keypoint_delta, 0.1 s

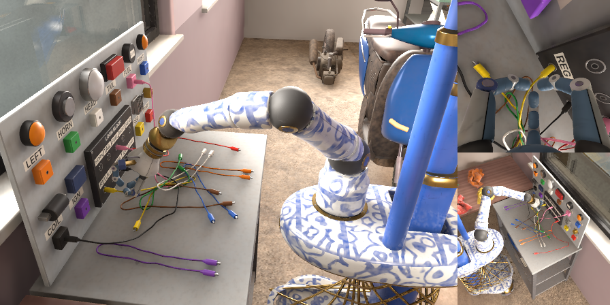R -289 660 910, -59 81 -1, -32 -23 92, 14, tips 0 -15 133, 13 8 133, -13 8 132. Base. Camera 742, 0 51 86, 100 -1 0

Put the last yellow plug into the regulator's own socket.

R505490509534514470509511465t500499500i500500500m500500501 B500500500
